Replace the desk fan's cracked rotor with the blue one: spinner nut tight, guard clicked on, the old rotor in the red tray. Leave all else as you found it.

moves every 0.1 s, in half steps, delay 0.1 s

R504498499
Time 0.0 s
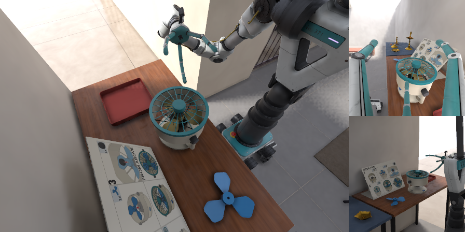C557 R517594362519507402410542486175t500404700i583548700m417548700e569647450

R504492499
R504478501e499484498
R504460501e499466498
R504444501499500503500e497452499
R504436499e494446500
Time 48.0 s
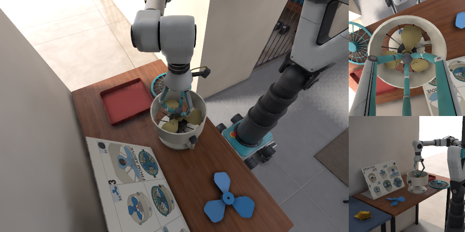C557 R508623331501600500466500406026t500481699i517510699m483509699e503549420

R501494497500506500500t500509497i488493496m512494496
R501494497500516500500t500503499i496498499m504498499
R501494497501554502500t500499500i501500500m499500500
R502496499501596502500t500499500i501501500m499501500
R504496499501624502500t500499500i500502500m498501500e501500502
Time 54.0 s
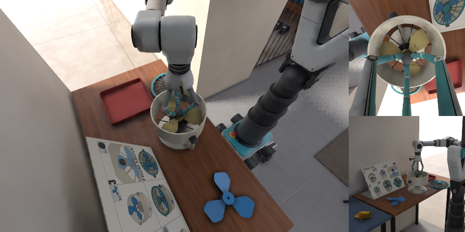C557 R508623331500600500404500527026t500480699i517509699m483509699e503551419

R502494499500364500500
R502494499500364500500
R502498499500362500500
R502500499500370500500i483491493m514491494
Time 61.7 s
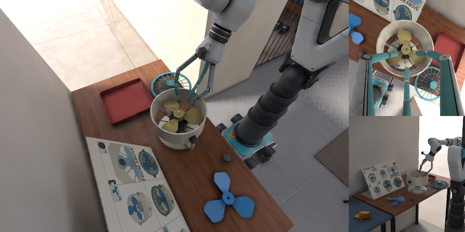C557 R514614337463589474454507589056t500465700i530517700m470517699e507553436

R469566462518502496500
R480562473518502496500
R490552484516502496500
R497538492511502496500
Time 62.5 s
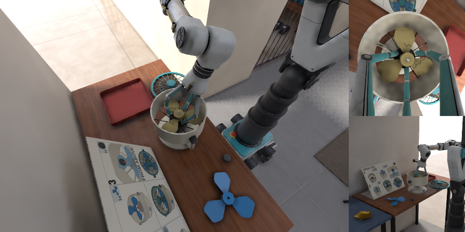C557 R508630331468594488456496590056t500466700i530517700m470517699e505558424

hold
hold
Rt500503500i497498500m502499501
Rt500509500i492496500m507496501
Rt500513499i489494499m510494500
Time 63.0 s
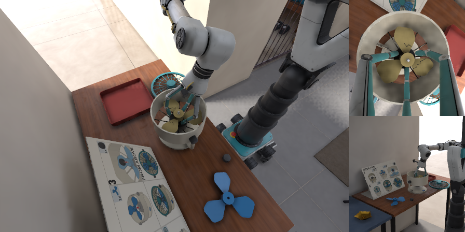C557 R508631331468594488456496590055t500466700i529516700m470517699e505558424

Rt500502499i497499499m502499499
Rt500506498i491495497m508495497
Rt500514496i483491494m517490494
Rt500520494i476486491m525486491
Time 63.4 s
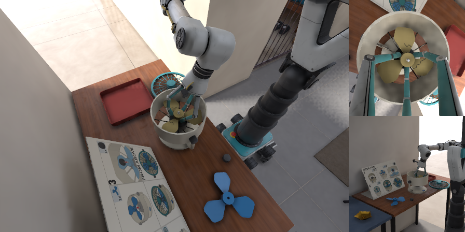C557 R508631331468594488456496590036t500476699i520512699m478512699e505558424

Rm523487492
Ri476488492
Rm522486492
hold
hold
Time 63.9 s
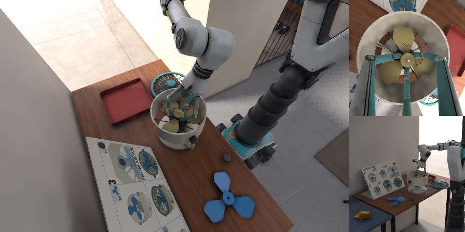C557 R508631331468594488456496590033t500477698i520511699m480512698e505558424

R504488501
R504480501
R504464501
R504448501
R504428499500502500500
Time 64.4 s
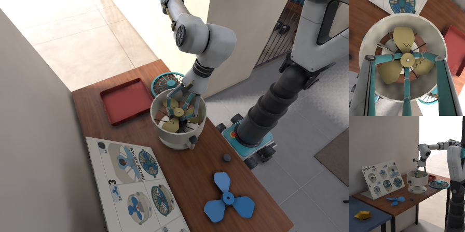C557 R508628331468594488456496590033t500477698i520511699m480512698e505557424

R499412503500504500500
R479404514
R454408532501504502500
R430430549500504500500
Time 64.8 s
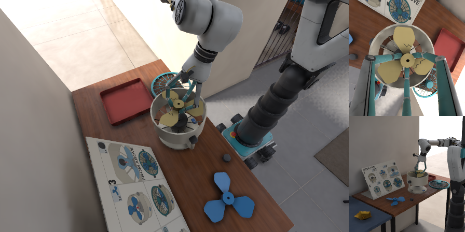C557 R506612332468594489457496590033t500478698i519511699m479512699e504549426

R414454561500504500500
R405478566500504500500
R401496568501504502500
R401510568501504502500
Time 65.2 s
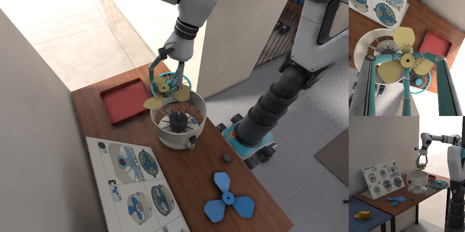C557 R493605342468594489459497591033t500478698i519511699m479512699e507546437

R402518565501504502500i476489491m523485491
R402526565500504500500
R406534564500506500500e524500553
R410546562e522508543
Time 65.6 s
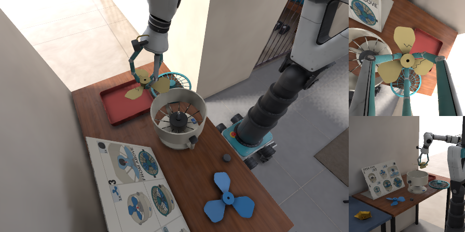C557 R475608354468594490462496592033t500478698i518512699m478512699e511547448

R415556559499504503500e519512534
R423572551501504502500
R428582547501504502500i477487491m525487491
R435590543501504502500
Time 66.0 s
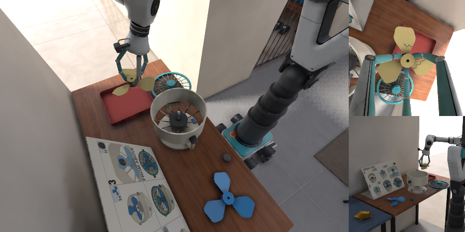C557 R459618364468594491464496593033t500478698i518512699m478512699e514549454

R440594541499504503500
R452592532499504503500
R464584524499504503500
R479568514501504502500t500516496m524486491
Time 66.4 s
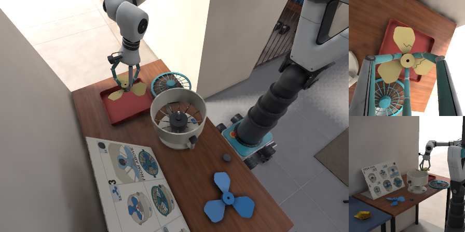C557 R447637372467594492467496594033t500478698i519511699m479512699e515555454

R492550507501504502500
R499528503
hold
R502500499
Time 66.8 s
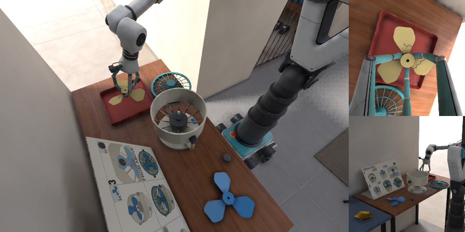C557 R444646374466594493469496595033t500478698i519511699m479512699e515557453

R504498499
hold
R504498499
R502502493
R500510487
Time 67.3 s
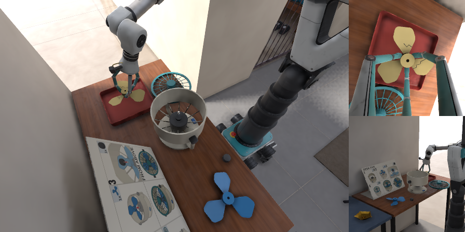C557 R444646374466594493469496595033t500478698i519511699m479512699e515558453

R497528486
R498542490
R501544496
R504536499
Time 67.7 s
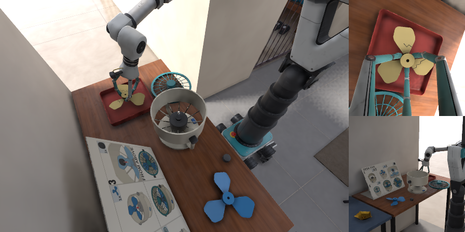C557 R443653372466594493469496595033t500478698i519511699m479512699e514561450

R504526501
R504516499
R502508499
hold
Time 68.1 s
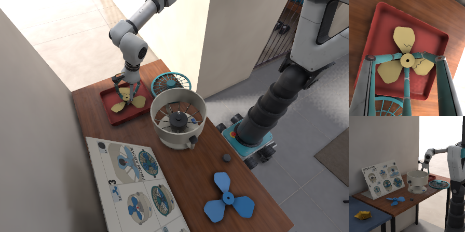C557 R444657372466594493469496595033t500478698i519511699m479512699e514562449

hold
hold
Rt500508498i488494496m512493496
R504498499t500501500i499500500m500500501
R504496499t500499500i501500500m499500500
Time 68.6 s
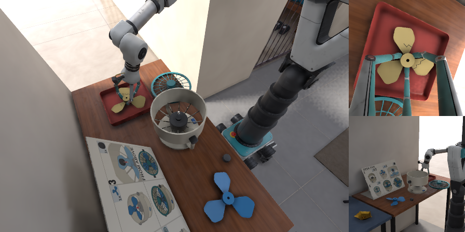C557 R444657372466594493469496595034t500477698i520512699m479513698e514562449

R502494499t500498500i501500500m499500500
R502492499t500498500i501500500m499500500
R502488499t500498500i501501500m498501500
R502478499t500492500i508505500m492505500
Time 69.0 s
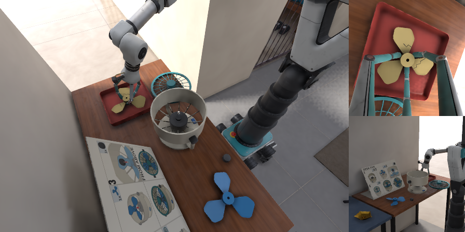C557 R444657372466594493469496595040t500474699i522512699m476514699e514562449

R504468499t500489500i511507500m490506500
R512450493495502510500t500491501
R523434487490502520500t500495501
R543416472486502526500
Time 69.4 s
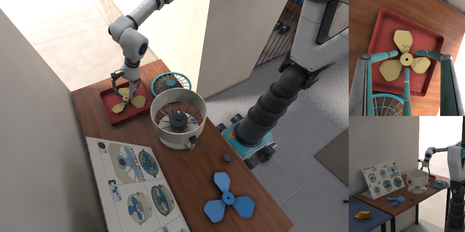C557 R444651371463593492470496595062t500463699i532519699m467519699e515560451

R557402458487502528500e514468538
R569396445484502527500
R573396442482500526500
R578402440478500523500
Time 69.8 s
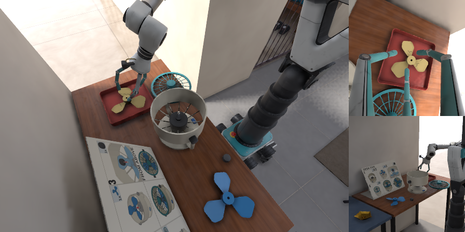C557 R453634363448584484471500596064t500462700i533519699m466519699e517555457

R578404440477498519500
R582408434478498510500
R584412431483498500500
R586422426485498493500
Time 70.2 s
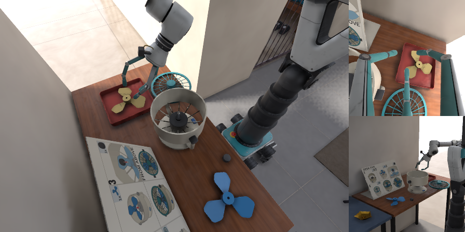C557 R467615350440575472470511595064t500462700i533519699m466519699e517552458

R590432420487498488500e474488456
R596448418487498488500
R599458415487498488500
R603474416486498486500
